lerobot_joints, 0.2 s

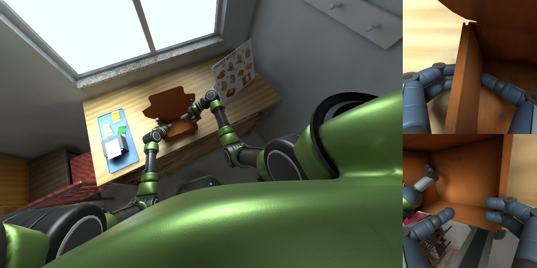R joints 0 13 82 66 -97 88, 536 -63 868, 1 43 -90, 13 -90 -42, 44, tips 0 -31 129, 12 30 130, -12 29 130. L joints -10 -3 89 35 -44 77, 587 126 794, 63 16 -76, 17 -98 -6, 25, tips 0 23 128, 12 -19 130, -12 -19 130. Torso joints 663. Base. Camera 86 -17 1646, 40 -12 -91, -29 -96 0
{"right_j1.pos": 0.3, "right_j2.pos": 12.8, "right_j3.pos": 82.1, "right_j4.pos": 65.6, "right_j5.pos": -96.8, "right_j6.pos": 88.4, "right_grip.pos": 35, "right_thumb_x.pos": 0.0, "right_thumb_y.pos": -31.2, "right_thumb_z.pos": 129.3, "right_index_x.pos": 11.5, "right_index_y.pos": 30.2, "right_index_z.pos": 130.2, "right_middle_x.pos": -11.5, "right_middle_y.pos": 29.1, "right_middle_z.pos": 130.5, "left_j1.pos": -9.9, "left_j2.pos": -2.6, "left_j3.pos": 88.6, "left_j4.pos": 34.9, "left_j5.pos": -44.3, "left_j6.pos": 77.3, "left_grip.pos": 20, "left_thumb_x.pos": 0.0, "left_thumb_y.pos": 23.2, "left_thumb_z.pos": 127.6, "left_index_x.pos": 11.5, "left_index_y.pos": -19.0, "left_index_z.pos": 130.0, "left_middle_x.pos": -11.5, "left_middle_y.pos": -19.3, "left_middle_z.pos": 129.6, "t1.pos": 663.0, "forward.pos": 0.0, "left.pos": 0.0, "turn_left.pos": 0.0}

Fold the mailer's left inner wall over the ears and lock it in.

{"right_j1.pos": 0.8, "right_j2.pos": 13.1, "right_j3.pos": 79.0, "right_j4.pos": 67.2, "right_j5.pos": -96.4, "right_j6.pos": 85.5, "right_grip.pos": 41, "right_thumb_x.pos": 0.0, "right_thumb_y.pos": -31.5, "right_thumb_z.pos": 129.4, "right_index_x.pos": 11.5, "right_index_y.pos": 29.7, "right_index_z.pos": 129.9, "right_middle_x.pos": -11.5, "right_middle_y.pos": 45.2, "right_middle_z.pos": 135.1, "left_j1.pos": -9.7, "left_j2.pos": -2.9, "left_j3.pos": 88.3, "left_j4.pos": 36.5, "left_j5.pos": -42.9, "left_j6.pos": 74.9, "left_grip.pos": 24, "left_thumb_x.pos": 0.0, "left_thumb_y.pos": 24.8, "left_thumb_z.pos": 127.6, "left_index_x.pos": 11.5, "left_index_y.pos": -22.4, "left_index_z.pos": 130.0, "left_middle_x.pos": -11.5, "left_middle_y.pos": -22.5, "left_middle_z.pos": 129.6, "t1.pos": 662.3, "forward.pos": 0.0, "left.pos": -0.2, "turn_left.pos": 0.0}
